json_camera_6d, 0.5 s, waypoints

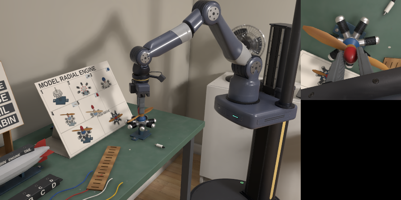R -40 38 1333, -1 94 35, 26 35 -90, 25. Base. Camera 625, 2 -94 -35
{"arm": {"position": [-0.040, 0.038, 1.333], "rotation": [0.967, -0.078, 0.244, 0.256, 0.345, -0.903], "gripper": 0.025}, "base": [0.000, 0.000, 0.000]}

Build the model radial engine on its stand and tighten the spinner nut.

{"arm": {"position": [-0.039, 0.038, 1.334], "rotation": [0.920, 0.157, -0.359, -0.391, 0.317, -0.864], "gripper": 0.016}, "base": [0.000, 0.000, 0.000]}
